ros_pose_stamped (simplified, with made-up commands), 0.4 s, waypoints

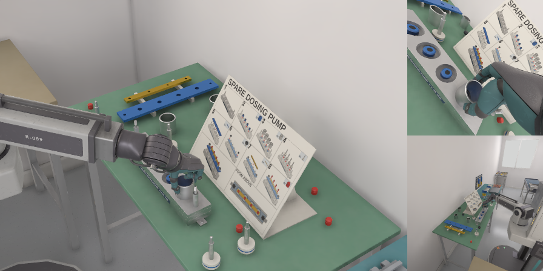R 538 -277 83, 1 -2 -100, 94 35 0, 48, tips 15 13 123, 23 77 123, 7 76 123, -8 29 65, -17 31 57. Base. Camera 6 -1353 1220, 38 68 -63, 87 -49 -1
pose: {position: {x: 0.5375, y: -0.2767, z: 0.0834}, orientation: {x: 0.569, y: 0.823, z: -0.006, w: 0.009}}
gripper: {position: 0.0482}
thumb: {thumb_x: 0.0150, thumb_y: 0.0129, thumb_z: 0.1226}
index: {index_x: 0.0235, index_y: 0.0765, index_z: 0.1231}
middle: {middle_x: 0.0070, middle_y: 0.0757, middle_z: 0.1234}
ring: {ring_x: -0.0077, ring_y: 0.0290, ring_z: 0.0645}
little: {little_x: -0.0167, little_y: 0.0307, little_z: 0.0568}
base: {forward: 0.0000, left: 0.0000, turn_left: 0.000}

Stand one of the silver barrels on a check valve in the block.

pose: {position: {x: 0.5375, y: -0.2768, z: 0.0837}, orientation: {x: 0.568, y: 0.823, z: -0.003, w: 0.010}}
gripper: {position: 0.0487}
thumb: {thumb_x: 0.0149, thumb_y: 0.0117, thumb_z: 0.1227}
index: {index_x: 0.0235, index_y: 0.0776, index_z: 0.1231}
middle: {middle_x: 0.0070, middle_y: 0.0769, middle_z: 0.1234}
ring: {ring_x: -0.0087, ring_y: 0.0290, ring_z: 0.0645}
little: {little_x: -0.0161, little_y: 0.0308, little_z: 0.0579}
base: {forward: -0.0001, left: 0.0003, turn_left: 0.000}
